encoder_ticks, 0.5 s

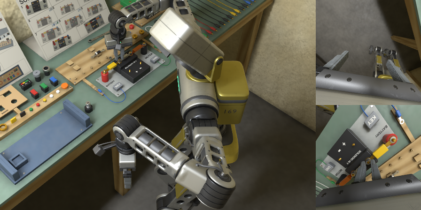R joints 48 87 -50 122 -92 90 -70, 331 -369 946, 0 1 -100, 97 25 0, 15. L joints 1 115 23 126 -57 93 -138, 293 312 1115, 0 0 -100, 0 -100 0, 110. Torso joints 413. Base. Camera 278 1031 2279, -6 -64 -76, -100 5 4
2599,3033,1483,3440,999,3073,1256,15,2057,3352,2307,3479,1405,3106,473,110,413,0,0,2048

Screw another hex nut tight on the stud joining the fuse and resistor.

2585,3033,1498,3442,996,3074,504,15,2057,3351,2307,3479,1405,3106,473,110,413,0,0,2048
